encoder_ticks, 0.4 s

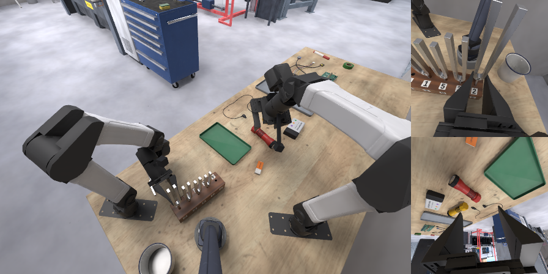R joints 25 -5 103 55 98 10, 357 -181 976, 47 7 -88, -21 98 -4, 75. L joints 26 -5 147 73 34 51, 73 115 932, -64 -61 -46, -69 72 1, 24. Camera -85 7 1459, 61 6 -79, 9 -100 0
2327,1989,3224,2671,3159,2163,75,2340,1987,3723,2875,2432,2632,24

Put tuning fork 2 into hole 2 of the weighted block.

2327,1989,3224,2671,3159,2163,75,2343,1989,3736,2846,2431,2642,14
